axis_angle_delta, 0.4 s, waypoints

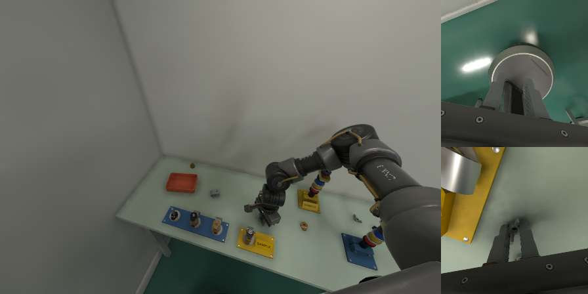R 411 -269 14, 0 0 -100, 98 17 0, 16. L 190 260 19, 0 0 -100, 50 -87 0, 30. Base. Camera 132 -17 748, 73 -15 -67, -21 -98 0

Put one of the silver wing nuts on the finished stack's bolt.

right position: 0.0 0.2 1.3; rotation: 0.05 0.00 1.00 0.5; gripper: 0.0
